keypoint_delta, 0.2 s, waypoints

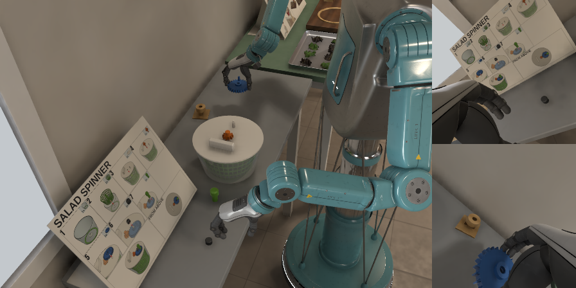R 30 898 1345, 0 100 0, -89 0 46, 75, tips 15 2 125, 24 91 126, 6 93 125. L -1 852 632, 1 100 0, 100 -1 -6, 50, tips 15 -13 125, 24 -77 126, 7 -78 125. Base. Camera 1006, -4 66 75, 100 6 0

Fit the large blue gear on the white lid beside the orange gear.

R491467402485500504514501495t500516500i499494500m500490499 L448565554494500501505500501t499495500i500501500m500503500 B500500500
